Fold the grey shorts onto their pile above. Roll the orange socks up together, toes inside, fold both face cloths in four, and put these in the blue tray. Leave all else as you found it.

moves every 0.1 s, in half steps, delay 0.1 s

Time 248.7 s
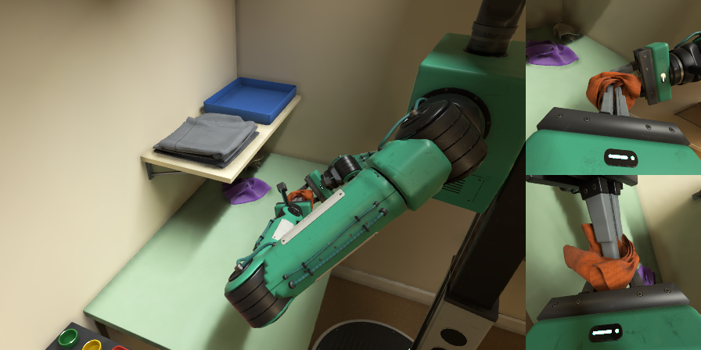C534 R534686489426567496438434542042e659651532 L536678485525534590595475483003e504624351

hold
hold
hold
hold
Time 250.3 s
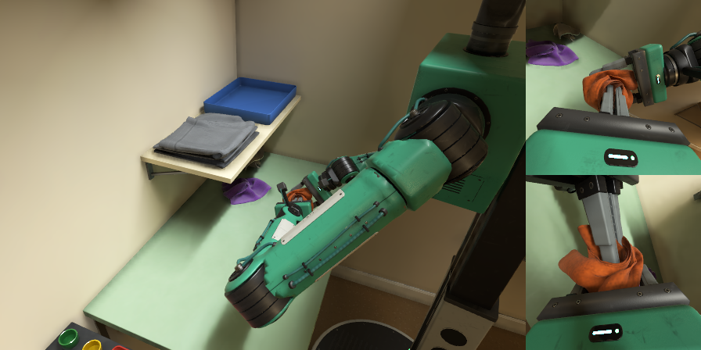C534 R532687489426567496438434542070e657652532 L536678485525534590595475483003e504624351

hold
hold
hold
hold
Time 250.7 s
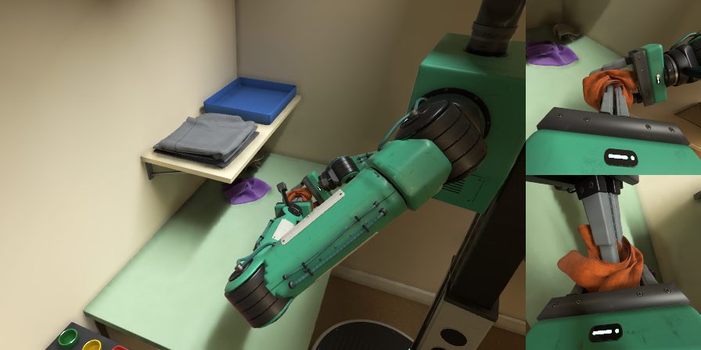C534 R532688489426567496438434542070e657652532 L536678485525534590595475483003e504624351

hold
hold
hold
hold
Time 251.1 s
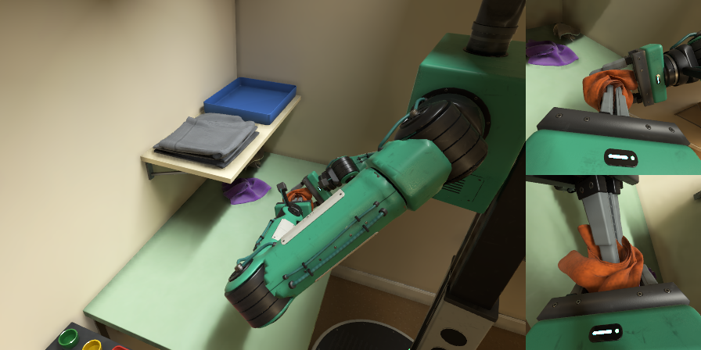C534 R532688489426567496438434542070e657652532 L536678485525534590595475483003e504624351

hold
hold
hold
hold
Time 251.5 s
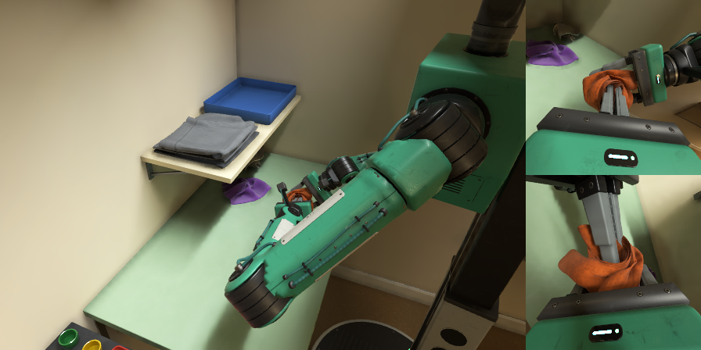C534 R532688489426567496438434542070e657652532 L536678485525534590595475483003e504624351

hold
hold
hold
hold
hold
